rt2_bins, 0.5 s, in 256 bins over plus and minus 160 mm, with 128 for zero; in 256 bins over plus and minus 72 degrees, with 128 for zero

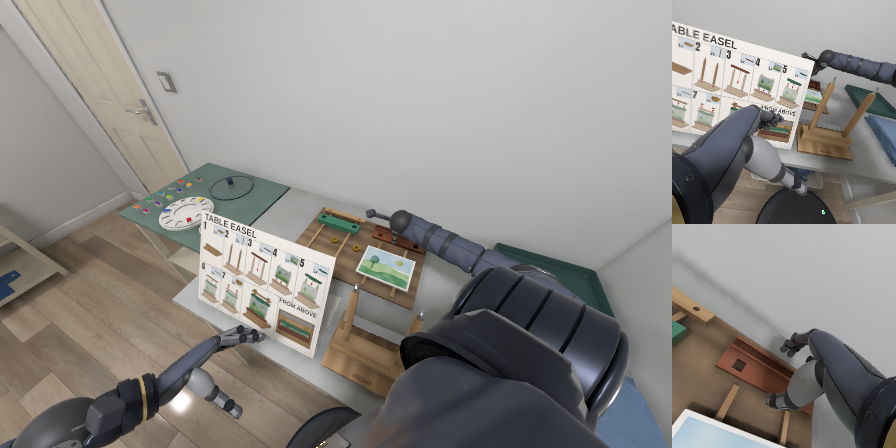R 436 -607 839, 7 -15 -99, 43 -89 17, 70, tips 15 4 124, 24 89 126, 7 89 125, -10 40 66, -21 39 60. L 302 9 977, -52 -57 -64, -74 67 0, 96, tips 15 12 123, 21 -106 124, 4 -106 125, -13 -107 122, -28 -104 102. Base. Head -38 44. Camera 114 -51 1461, 56 -45 -70, -62 -78 0

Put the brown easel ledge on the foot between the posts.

0 129 128 106 126 127 127 116 128 138 128 128 120 128 128 118 128 128 128 128 128 128 128 128 128 128 128 128 128 0 128 128 128 128 128 128 128 128 128 128 128 128 128 128 128 128 128 128 128 128
